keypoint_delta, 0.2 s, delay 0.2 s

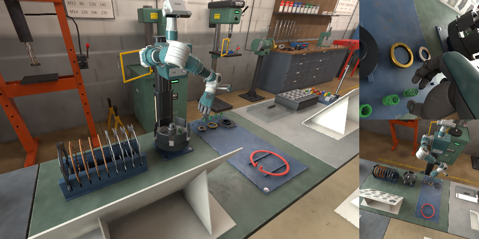R 159 488 912, -17 99 4, -26 0 -97, 28, tips 15 25 124, 24 68 125, 7 68 125, -10 40 66, -21 39 60. Base. Camera 524, 1 49 87, 100 -2 0

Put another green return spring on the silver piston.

R500508500499500496501500505t500503500i500498500m500498500r500500499l500500500
